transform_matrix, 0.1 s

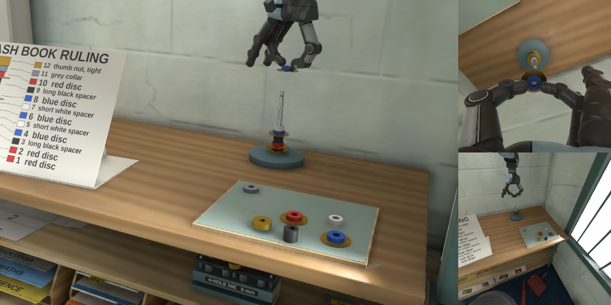R 859 -317 242, 1 4 -100, 12 99 4, 21, tips 0 -24 158, 30 98 175, 0 20 160, -30 95 176. Base. Camera -73 -927 385, 73 61 -32, 65 -76 5
matrix: -0.992 0.123 0.008 0.859 0.123 0.991 0.042 -0.317 -0.003 0.042 -0.999 0.242; gripper: 0.021; thumb: 0.000 -0.024 0.158; index: 0.030 0.098 0.175; middle: 0.000 0.020 0.160; ring: -0.030 0.095 0.176
base: 0.000 0.000 0.000

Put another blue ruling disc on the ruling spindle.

matrix: -0.992 0.127 0.010 0.864 0.128 0.991 0.042 -0.313 -0.004 0.043 -0.999 0.232; gripper: 0.007; thumb: 0.000 -0.019 0.156; index: 0.030 0.098 0.176; middle: 0.000 0.012 0.157
